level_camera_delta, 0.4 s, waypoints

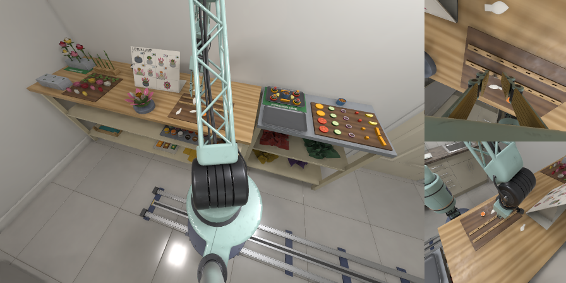R -126 655 909, -20 94 -28, 98 18 -8, 39. Base. Camera 745, 0 81 58, 100 0 0

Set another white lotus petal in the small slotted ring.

R498504500494524481501 B500500500
